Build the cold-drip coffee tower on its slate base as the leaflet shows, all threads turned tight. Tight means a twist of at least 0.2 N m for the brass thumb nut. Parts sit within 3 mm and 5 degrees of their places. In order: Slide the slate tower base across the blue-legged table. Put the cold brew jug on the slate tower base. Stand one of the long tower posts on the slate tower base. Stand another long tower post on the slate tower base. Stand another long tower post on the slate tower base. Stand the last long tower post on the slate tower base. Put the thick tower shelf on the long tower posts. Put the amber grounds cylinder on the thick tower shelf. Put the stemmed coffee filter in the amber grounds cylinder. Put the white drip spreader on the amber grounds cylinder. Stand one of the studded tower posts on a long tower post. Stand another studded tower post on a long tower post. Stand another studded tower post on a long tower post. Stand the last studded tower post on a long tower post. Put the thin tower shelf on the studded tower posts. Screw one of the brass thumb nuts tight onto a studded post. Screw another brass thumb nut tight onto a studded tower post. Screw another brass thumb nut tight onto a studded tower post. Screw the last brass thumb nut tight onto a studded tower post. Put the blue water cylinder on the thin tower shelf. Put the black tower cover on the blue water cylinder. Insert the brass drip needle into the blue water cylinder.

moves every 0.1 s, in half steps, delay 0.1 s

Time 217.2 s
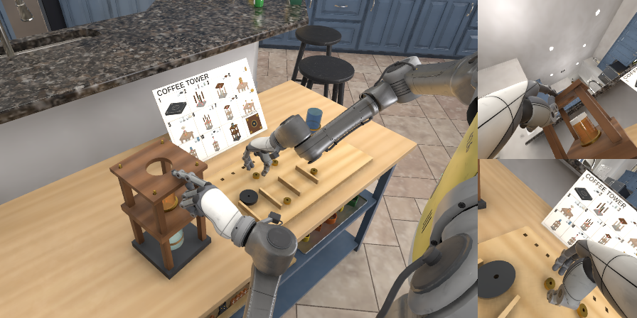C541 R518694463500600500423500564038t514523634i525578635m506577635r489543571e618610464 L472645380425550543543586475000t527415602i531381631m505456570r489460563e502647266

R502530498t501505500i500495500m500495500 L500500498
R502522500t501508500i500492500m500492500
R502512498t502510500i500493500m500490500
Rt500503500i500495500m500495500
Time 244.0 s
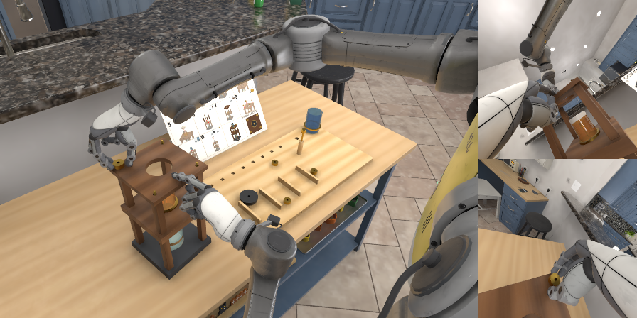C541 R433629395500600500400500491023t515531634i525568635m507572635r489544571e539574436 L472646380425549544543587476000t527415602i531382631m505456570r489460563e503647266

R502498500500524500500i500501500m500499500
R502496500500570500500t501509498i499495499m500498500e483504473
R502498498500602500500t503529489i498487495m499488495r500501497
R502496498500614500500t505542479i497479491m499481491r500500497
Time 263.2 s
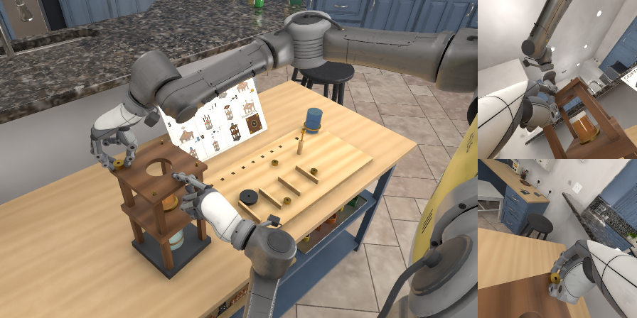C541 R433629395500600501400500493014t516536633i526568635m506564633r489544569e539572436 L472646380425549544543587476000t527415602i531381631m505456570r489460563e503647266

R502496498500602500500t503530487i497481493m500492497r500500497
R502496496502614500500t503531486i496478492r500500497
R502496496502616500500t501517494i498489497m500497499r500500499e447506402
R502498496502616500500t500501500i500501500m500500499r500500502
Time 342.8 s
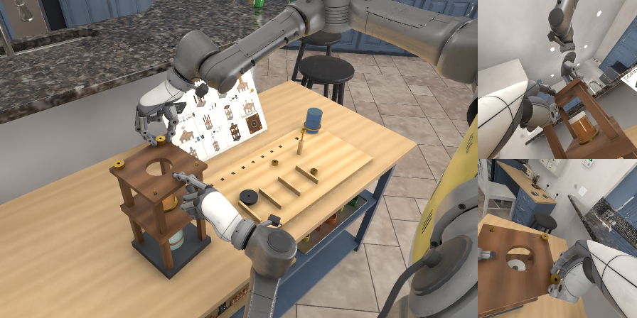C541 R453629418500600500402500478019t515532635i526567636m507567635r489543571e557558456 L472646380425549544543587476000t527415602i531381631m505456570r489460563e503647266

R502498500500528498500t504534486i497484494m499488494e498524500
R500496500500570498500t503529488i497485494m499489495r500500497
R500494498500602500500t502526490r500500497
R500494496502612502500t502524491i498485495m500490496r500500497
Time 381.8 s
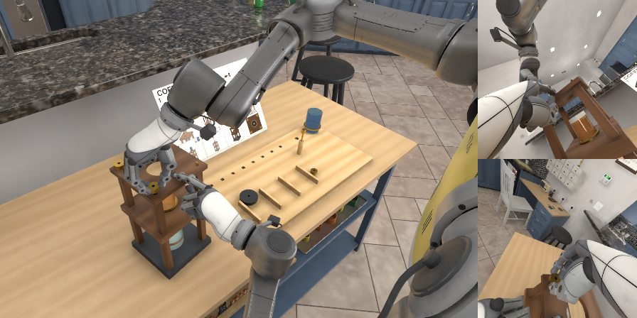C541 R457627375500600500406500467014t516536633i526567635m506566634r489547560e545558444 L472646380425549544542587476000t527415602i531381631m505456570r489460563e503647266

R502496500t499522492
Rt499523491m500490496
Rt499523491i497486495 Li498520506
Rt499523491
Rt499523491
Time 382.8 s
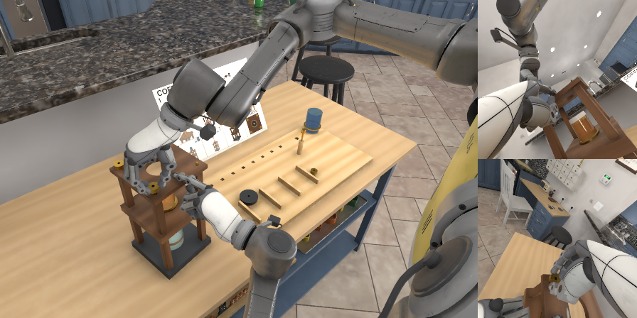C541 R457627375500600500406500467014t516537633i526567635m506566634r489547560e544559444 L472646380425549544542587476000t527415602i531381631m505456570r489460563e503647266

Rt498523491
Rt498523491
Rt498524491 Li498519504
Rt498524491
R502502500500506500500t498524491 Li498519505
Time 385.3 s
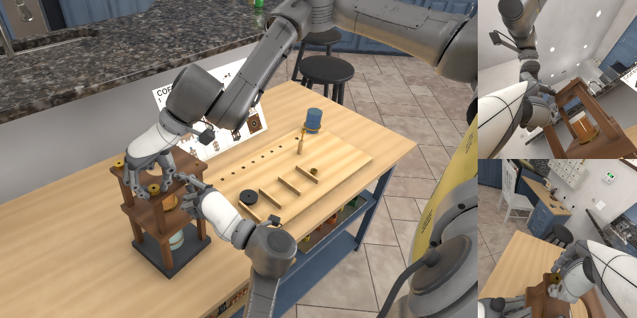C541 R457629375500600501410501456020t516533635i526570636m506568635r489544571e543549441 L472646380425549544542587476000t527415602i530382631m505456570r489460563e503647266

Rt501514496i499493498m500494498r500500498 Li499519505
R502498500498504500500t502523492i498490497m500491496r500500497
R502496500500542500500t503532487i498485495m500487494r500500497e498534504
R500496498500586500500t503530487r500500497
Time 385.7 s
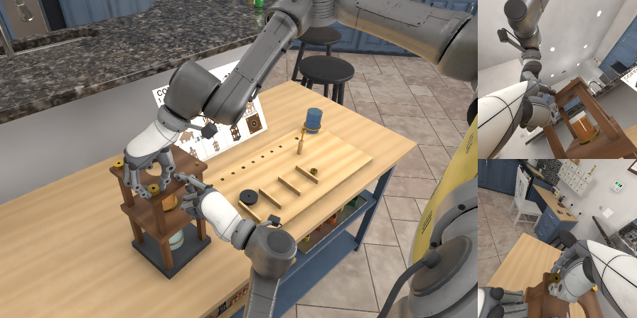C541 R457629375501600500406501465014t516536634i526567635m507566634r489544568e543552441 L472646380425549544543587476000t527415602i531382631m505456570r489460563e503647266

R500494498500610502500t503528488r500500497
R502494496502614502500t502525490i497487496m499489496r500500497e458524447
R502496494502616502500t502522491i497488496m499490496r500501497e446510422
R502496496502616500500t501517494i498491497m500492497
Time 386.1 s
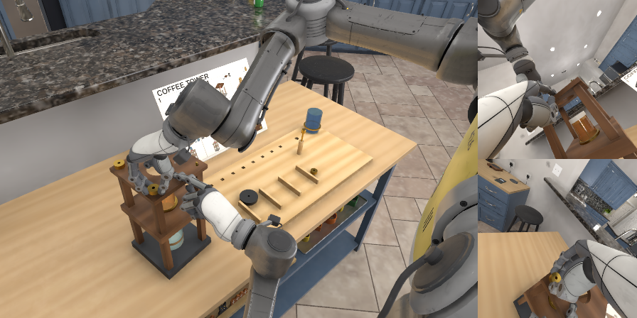C541 R457629374500600499410501544014t516537634i526568635m506566634r489544565e536558432 L472646380425549544543587476000t527415602i531382631m505456570r489460563e503647266

R502498496502616500500t500507498i500496499m500497499r500500501e445516404
R504498496504610498500t500501500i501500500m501500500e449506400
R504498496504572498500t500500499i500501500m500501500e466494427
R500500498504524498500i500501500e485484466 Li498518504e500496500
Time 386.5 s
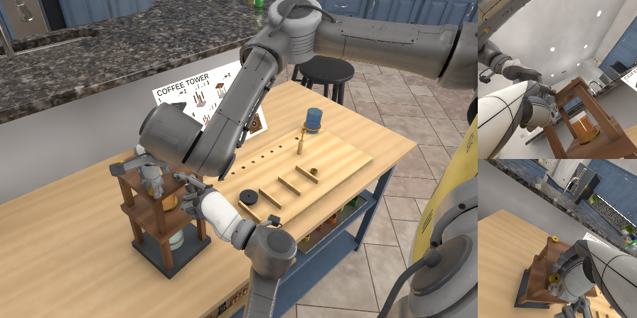C541 R457629374500600499461501592017t516535634i527569635m507568635r489544565e527560416 L472646380425549544543587476000t527415602i532382631m505456570r489460563e503646266

R502500502502466500500t500500499m500500499
R504498504500416500500t500498500i500502499m500502499
R504496504500390500500t499493501i500506500m500506500r500499502
R504496504500384500500t499492501i499505500m500507500r500499504
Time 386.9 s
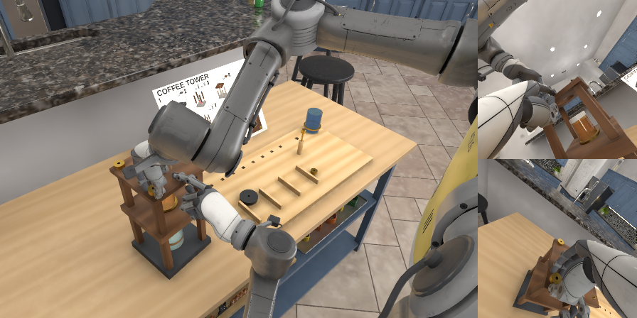C541 R457629374501600500423500564023t516532634i527572635m507571634r489544566e532556426 L472646380425549544543587476000t527415602i531382631m505456570r489460563e503646266

R502496502498384502500m500504501r500499504 Li498518504
R500496502498384502500t500502500i499499500m500500501r500500504e552488572
R500496502498384500500t501506500i500496500m500495500
R500496502496390500500m500495500e523446521 Li498518505
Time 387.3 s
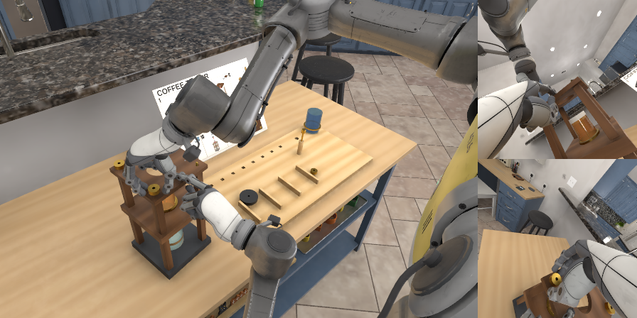C541 R457629374501600502401501485027t515530634i526573635m507573635r489543571e541553439 L472646380425549544543587476000t527415602i531381631m505456570r489460563e503648266

R498494502494428502500t501504500i500496500m500495500
R500496500496472502500t501503500i500496500m500496500 Li498518505
Rt500499500i500496500m500496500
R502500500498504500500t500504499i500499500m500499500 L500508500
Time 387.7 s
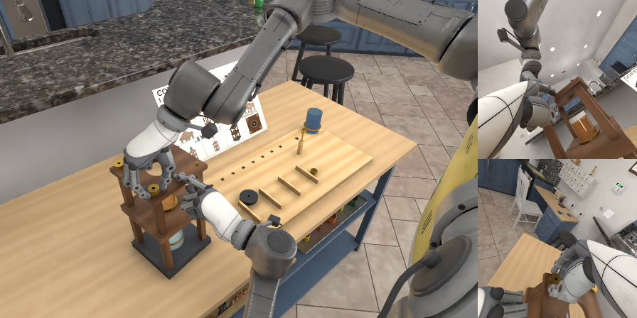C541 R457629374500600500411501454019t516533634i526568635m507568635r489543571e543547440 L472646380425549544543587476000t527415602i531381631m505456570r489460563e503647266

R500498500500542500500t501517495i499495498m500494497r500500497e498534504
R500496500500586500500t502521493i498493497m500492496
R502496498500610502500t502521493i498491497m499491496r500500497
R502496498502616502500t502522492i498489497m499490496r500500497e458524447
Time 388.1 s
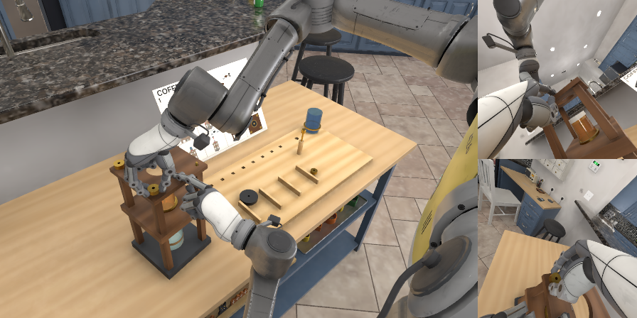C541 R457629375501600499400501503015t516536634i525568635m507567634r489543568e540555439 L472646380425549544543587476000t527415602i531381631m505456570r489460563e503647266

R502496496502616500500t502525490i498487496m499489495r500500497
R502496496502616500500t502521492i498489496m500491496e445512412
R504498498504616500500t500508498i499496499m500497499r500500501
R504498498504610500500t500499500i500501500m500501500r500500502e453520404
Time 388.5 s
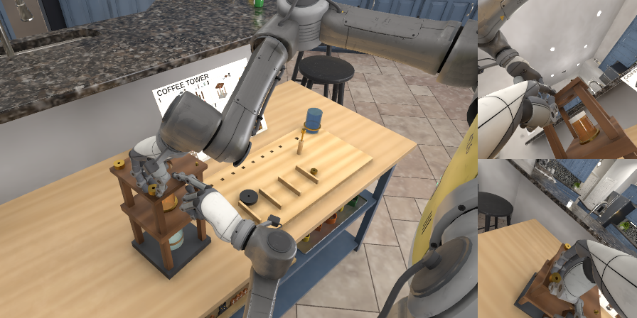C541 R457629374500600498436501576015t516536634i525568635m506567634r489543566e530558423 L472646380425549544543587476000t527415602i532381631m505456570r489460563e503647266

R502500498504574498500i500501500
R502500500504526498500t500499500i500501500m500501500
R502498502502464500500i500501500m500501500
R504498502500414500500t500498500i500502500m500503500e530480567 Li497519505
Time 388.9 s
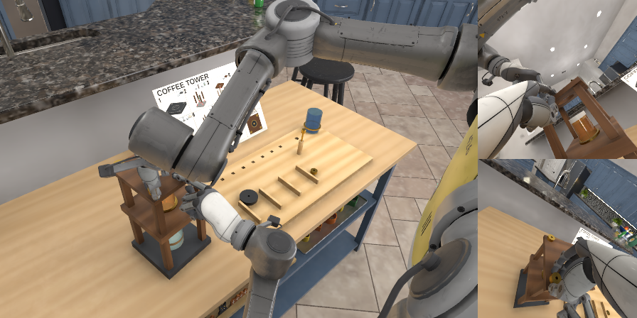C541 R457629374500600500453500588019t516534634i526570635m506569635r489543568e527560417 L472646380425549544543587476000t527415602i531381631m505456570r489460563e503647266

R506496504500390500500t499496500i500503500m500504500 Le500498500
R504496504500386500500i500502500e551484590
R502498502498384500500i500500499
R498496502498384500500t500501500i500499500m501500500r500500504e550484570
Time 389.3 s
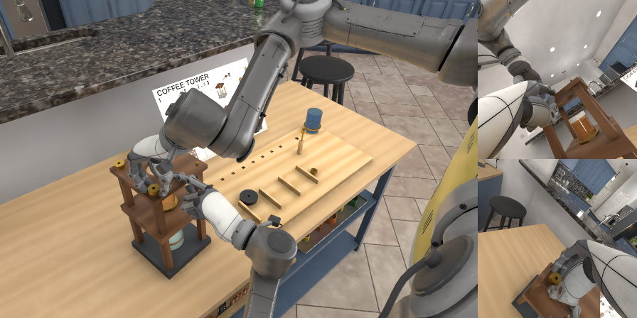C541 R457628374501600501404501527026t515530634i526573635m506573635r489543568e537556434 L472646380425549544543587476000t527415602i531381631m505456570r489460563e503647266

R500498502496384500500t501504500i500496500m501496500
R500496502496388500500i500497501e525444523
R500496500496426502500t501503500i500496500m500496500
R498496500496472504500t500504499e502478498
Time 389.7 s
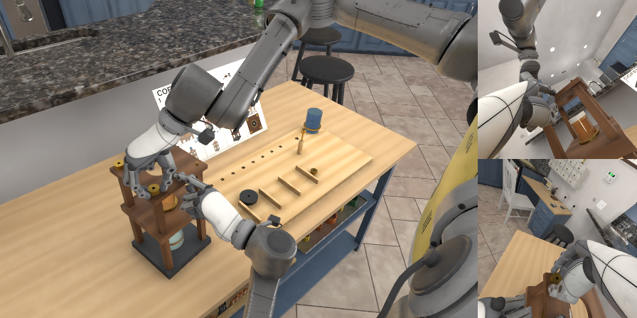C541 R457629374501600501411501455019t516533634i526569635m507568635r489543572e542547440 L472646380425549544542587476000t527415602i530381631m505456570r489460563e503647266

Rt502521492i498490496m499491496r500500497 Li499519505
R502500500t504536483i497483493m499484492
R502500500t505539481i497481493m499483492r500500497
Rt505539480i497480492m499482491r500500497
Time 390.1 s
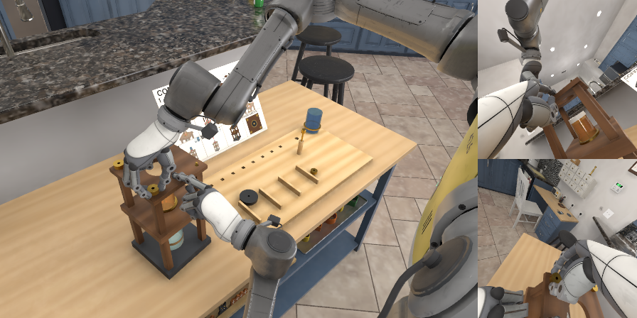C541 R457629375500600500411500455013t516537633i525567634m506566634r489543569e543547440 L472646380425549544543587476000t527415602i531381631m505456570r489460563e503647266

Rt504538481r500500497
Rt503535483i497482493m501485493r500500497
R502498500500504500500t502530487i498485495m502488495r500501497
R500498500500536500500t502526490i498487496m501490496r500501497
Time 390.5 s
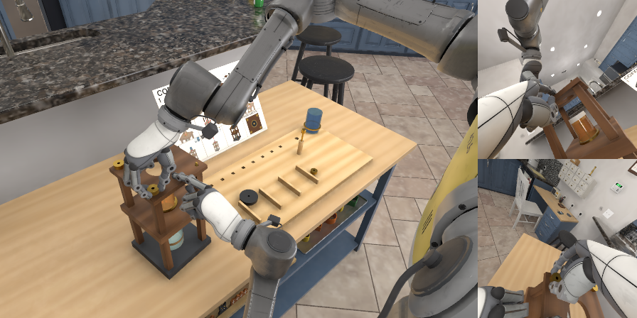C541 R457629375500600500410500456013t516537633i526566635m506566634r489544565e543547440 L472646380425549544543587476000t527415602i531381631m505456570r489460563e503647266

R500498498500574500500t501523491i498489496m500491496r500501497
R498496498500594500500t500519493i497491497m500493497r500501497e479534479
R498494498502600500500t500516495i498493498m501494498
R498494498502600500500t500515495r500501499e458510443
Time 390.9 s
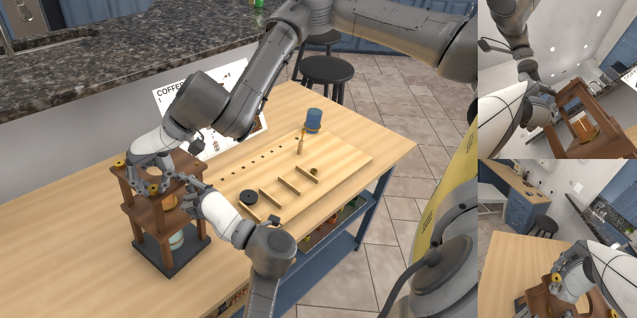C541 R457629375501600499401501515014t516536633i526567635m506566634r489545561e539554437 L472646380425549544543587476000t527415602i531381631m505456570r489460563e503647266

R500496496502600502500t500515495m500494498r500501499
R502496498504600500500t499515495i498493498m500495498e453506420
R504496498504600500500t499512496i498495498m500496498
R502498498504600500500t500504499i499498499m500498499
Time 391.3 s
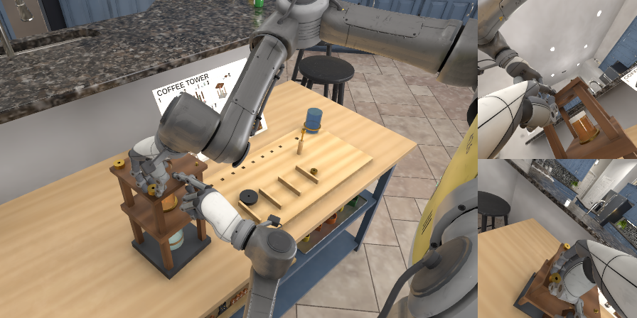C541 R457629374500600499436501576015t516536634i526567635m506567635r489546560e530556422 L472646380425549544543587476000t527415602i532381631m505456570r489460563e503647266

R502498498502596500500t500499500i501500500m501500500r500500501e463520413
R502498498502564498500 Li498519504
R502498500502522498500i500501500m500501500
R502498502502464500500t500499500i499501500
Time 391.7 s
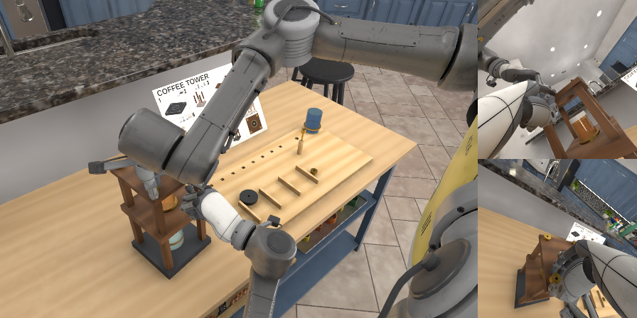C541 R457629374500600499476501597018t516534634i527568635m507568635r489546561e525559411 L472646380425549544543587476000t527415602i532382631m505456570r489460563e503647266

R504498502500416500500t500498500i499503500m500502500
R506498502500390500500t499494500i500505500m500505500r500499502e539478587 Li498519505
R506496502500386500500i500504500m500506500r500498505
R504496502498384500500m500503500r500499506e555486594 Li498519505
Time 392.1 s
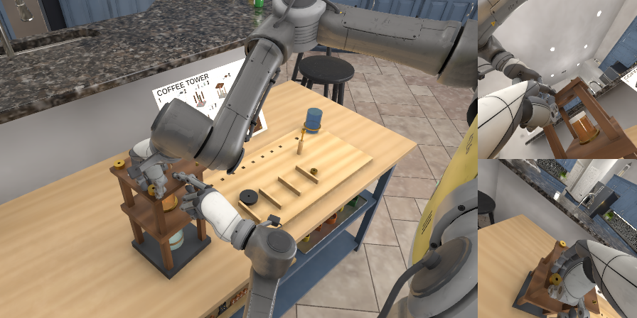C541 R457628374501600501419500559028t515529634i526573635m507574635r489545563e532554426 L472646380425549544543587476000t527415602i531382631m505456570r489460563e503647266

R502498502498384500500t500501500i499499500m500499500r500498508
R500496504496384502500t501504500i500495500m500496500r500499506e548486566
R500498504496390500500m500496500
R498496504496426502500t501503500i500495500m500496500
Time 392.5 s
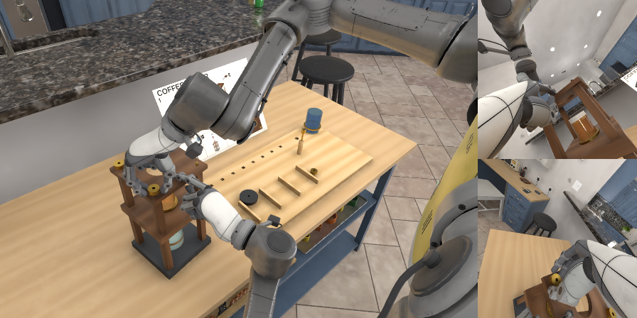C541 R457628375501600501404501473022t515532634i526569635m507571635r489543571e541550439 L472646380425549544543587476000t527415602i531381631m505456570r489460563e503647266

R498498500t500503500i500497500m500496500 Li498519505
Rt500499500i499500500m500501500
R502500500498506500500t501514496i499493498m500494498r500500498
R502498500500542500500t503531488i498485495m499487494r500500497
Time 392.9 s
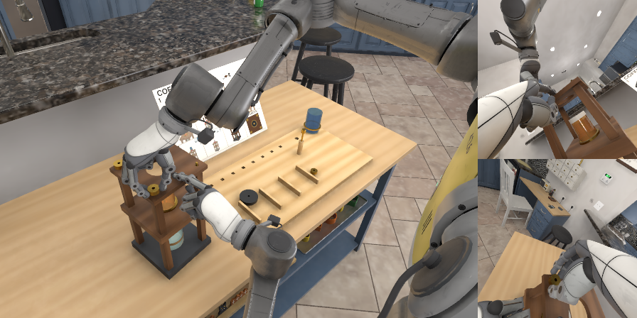C541 R457628375500600500405500469018t516533634i525567635m507568635r489544571e542550441 L472646380425549544543587476000t527415602i531381631m505456570r489460563e503647266

R502496500500584500500t505542479i497478491m499480490r500500497e479524477
R502496498500608500500t505539481m499485492r500500497
R502496496502616502500t504537483m500484493r500500497e450512430
R502496496502618500500t503532486i495482493m500486494r500500497
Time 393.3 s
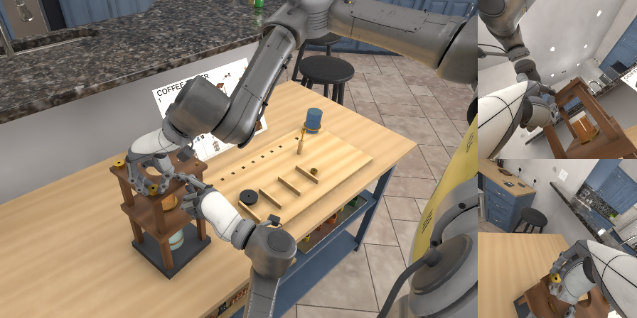C541 R457628375500600499407501537012t516537633i528565635m506565633r489544567e536555433 L472646380425549544543587476000t527415602i531381631m505456570r489460563e503647266

R502498496502616500500t502524491i496487496m500490496e445510404
R502498496504616500500t501510497i498495498m500496498r500500501 Li498520505
R502500496504610498500t500500499i501500500m500500499e455512397
R502500498504572498500t500500499e470496423
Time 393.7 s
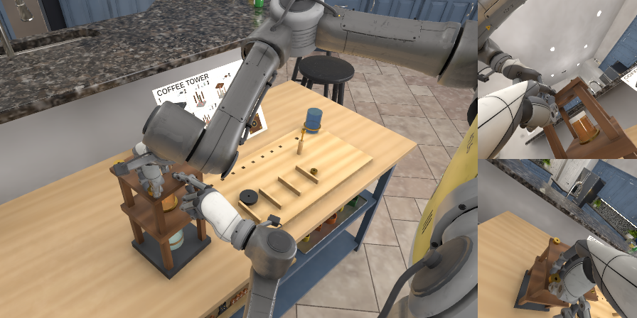C541 R457628374500600499465501594014t516535633i528566635m506566634r489544566e526557414 L472646380425549544543587476000t527415602i531381631m505456570r489460563e503647266

R500500500502524498500i500500499m499500500
R502498502502464500500t500499500i500501500e507480518
R504498502500416500500t500498500i500502500m500502500
R506498502500392500500t499494500i499506500m501506500r500500502
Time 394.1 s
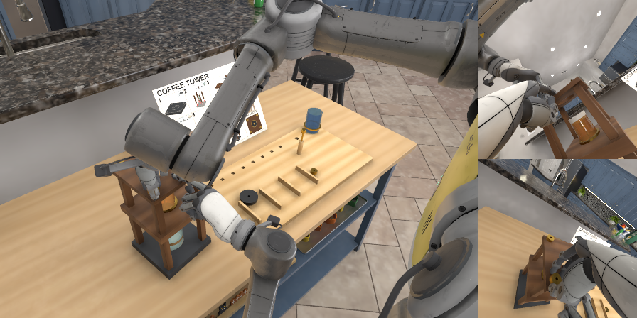C541 R457629374500600500449500586018t516533633i528568635m505568634r489544567e527553416 L472646380425549544543587476000t527415602i531381631m505456570r489460563e503647266

R504496504500386500500t499495501m501508501r500500503
R502496504498384500500t499496501i498504500m501506501r500500503
R502496502498384500500t500499501i498499500m501501501r500500503e553498584
R500496502496384500500t501504500i499496500m501496500
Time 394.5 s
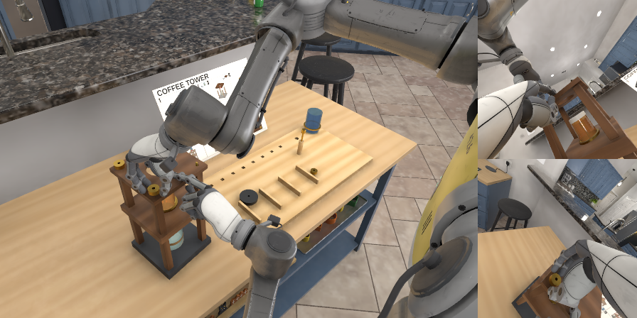C541 R457628374501600501402501520029t515528634i526573635m506575635r489543570e537551434 L472646380425549544543587476000t527415602i531381631m505456570r489460563e503647266

R500498502496390500500t501505500e537478545
R498498504496428502500i500496500m500495500
R498500502496470504500t500503500i500496500m500496500
Rt500498500m500496500 Li498519505
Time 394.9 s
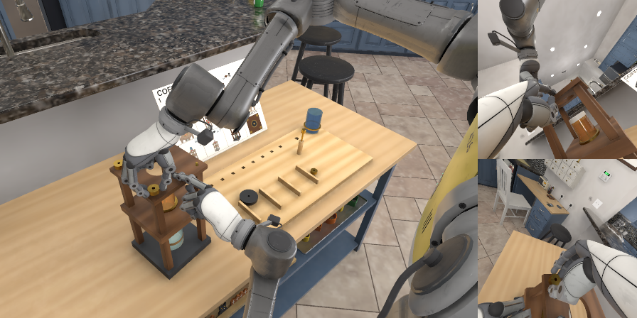C541 R457628375500600501406500467020t516532634i526567635m507569635r489544571e542548440 L472646380425549544543587476000t527415602i531382631m505456570r489460563e503647266

R502498500498506500500t501513496i499495498m500495498r500500499
R502498500500544498500t503528490i498489496m499489495r500500497e490512490
R502496500500586500500t502522492i498492497m499493496
R502496498500608502500t502521493i498490497m500493497r500500497e463522455
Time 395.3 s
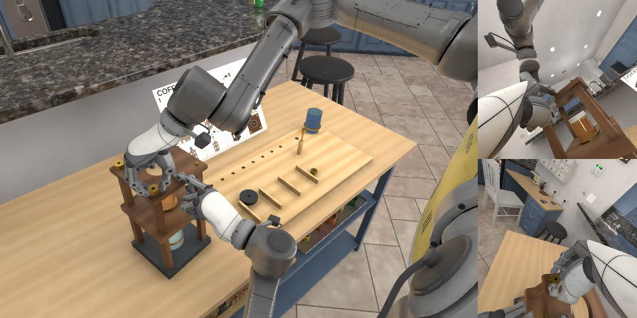C541 R457628375501600500400501497014t516536633i526567635m506566634r489544569e541551438 L472646380425549544543587476000t527415602i531381631m505456570r489460563e503647266

R502496496500616502500t502523491i498488496m500492496r500500497
R502496496502616500500t502526490i498486495m500490496r500500497e445510414
R502498496502616498500t502522492i498488496m500491496 Li499519505
R502498496504616498500t500508498i499496499m500497499r500500501e449518398
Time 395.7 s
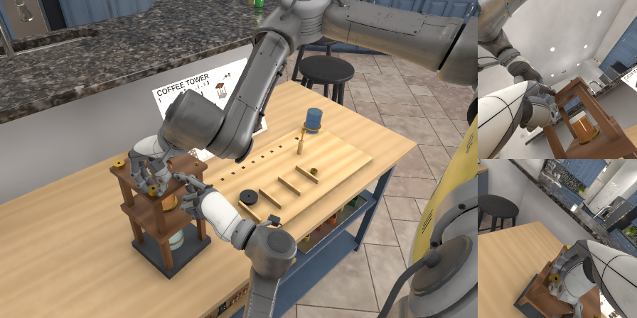C541 R457629374500600498430501572014t516536633i526567635m506566634r489544565e531555424 L472646380425549544543587476000t527415602i531381631m505456570r489460563e503647266

R502498496504610498500t500499500i499501500m500501500r500500502
R502500498504574498500t500499500
R500500500502526500500t500499500i500501500
R502500502502464500500t500499500m500500499e507488520
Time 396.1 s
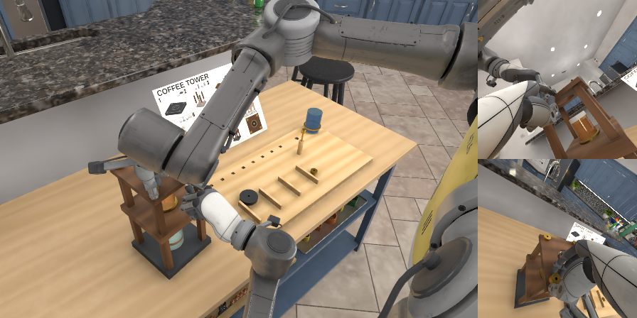C541 R457629374500600499476501597018t516534634i526569635m506568634r489544567e525558411 L472646380425549544543587476000t527415602i532381631m505456570r489460563e503647266

R506500502502414500500t500498500i500502500m500502500
R506496502500392500500t499496500i500504500m500503500e541474589
R504496502498386500500t500497500i500503500m500503500
R502496504498384500500e555486594
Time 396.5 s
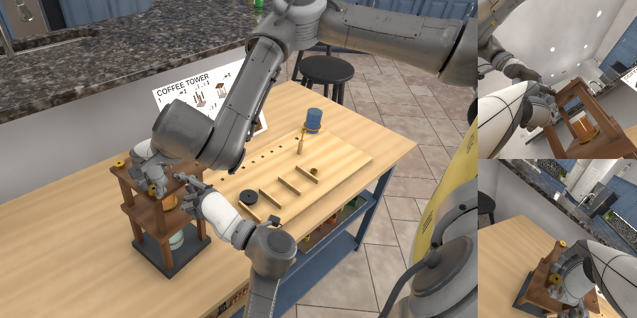C541 R457628374501600501419500558025t515530634i526572635m506571634r489544567e532553426 L472646380425549544543587476000t527415602i531381631m505456570r489460563e503647266

R502496504498384500500i500499500m501501501r500500504 Li498520505
R500496504498386500500t500503501i500495500m501498501e546486564
R500498504496390500500m500497501
R498498502496428502500t501503500i499495500m500496500
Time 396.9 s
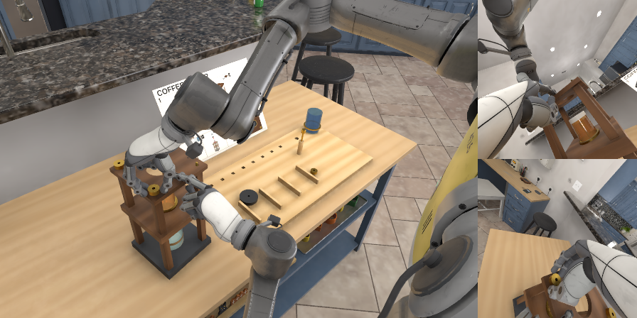C541 R457628374501600502402502479021t515532634i526568635m507570635r489544571e541549439 L472646380425549544543587476000t527415602i531381631m505456570r489460563e503647266

R498500502496472502500t500501500i499500500m499500500 Li498519505
R500502500t501516495i499493498m500494497r500500499
R502500500498500500500t503531488i498486495m499487494r500500497
Rt503528489
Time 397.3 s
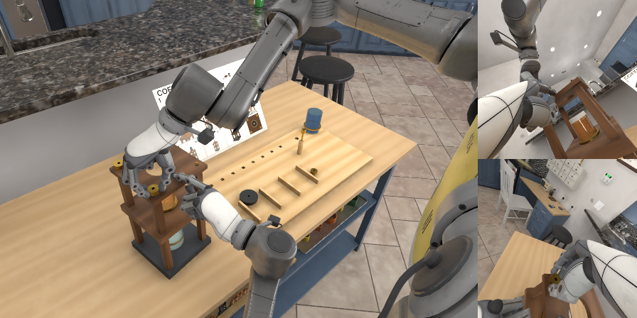C541 R457629375500600500406500467015t516535634i526567635m507566634r489544570e542549440 L472646380425549544543587476000t527415602i531381631m505456570r489460563e503647266

Rt503529488i497485494r500500497
Rt503530487i497484494m500489495r500500497
Rt503531487i497483494m500487495r500500497
R500498500500506500500t502528489i498485495m500489496r500500497
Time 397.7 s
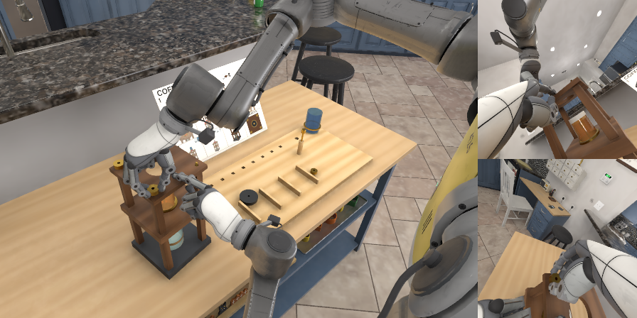C541 R457629375500600500406500467013t516536634i526566635m506565633r489544566e542549440 L472646380425549544543587476000t527415602i531381631m505456570r489460563e503647266

R500498500500542500500t502525490i498486495m500491496r500501497e490512490
R500496500500584500500t501522492i498489496m500493497r500501497
R502496498500610500500t501518494i498492497m500495498r500501497
R502496496502616500500t500515496i498493498m500496499e452514434
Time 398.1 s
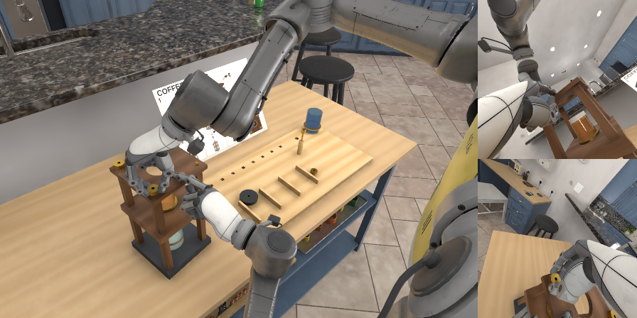C541 R457629375501600499401501517014t516535634i527566635m506566634r489545562e539553436 L472646380425549544543587476000t527415602i531381631m505456570r489460563e503647266

R502496496504616500500t500513496m500497499r500501498 Li499520504
R504498496504616500500t500510497i498494498m500497499r500501499e445512404
R504500496504616500500t500504499i499498499m500499499r500500501
R502500498504610500500t500500499i501500500m500499500r500499501e457522401
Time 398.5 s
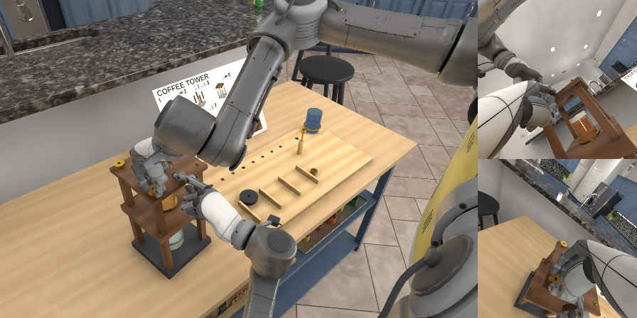C541 R457629374500600499447501585016t516535634i526567635m506567634r489546561e528556419 L472646380425549544543587476000t527415602i532382631m505456570r489460563e503646266

R502500498502574498500t500499500i501500500m500500499 Li498519505
R500500500502524498500i500501500m500501500
R502498502502464500500t500499500 Li497520505
R506498502502416500500t500498500i500503500m500502500
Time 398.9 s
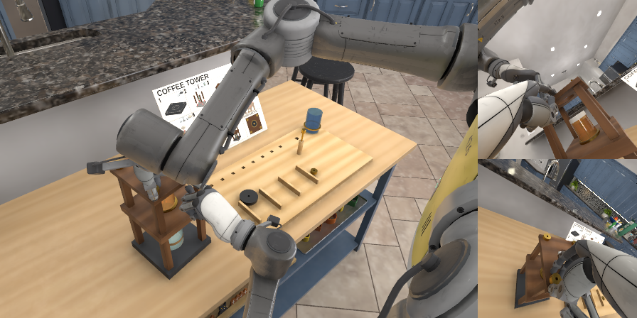C541 R456629374500600500466500594019t516533634i527568635m506569635r489545561e526557413 L472646380425549544543587476000t527415602i532381631m505456570r489460563e503647266

R506498502500392500500t499494500i500505500m500505500r500499502e539478587
R504496504498384500500t499495500i499504500m500507500r500499506
R502496504498384500500m500504501r500499506e555484594 Li498519505
R502498502498384500500t500502500i499498500m500500501r500500507
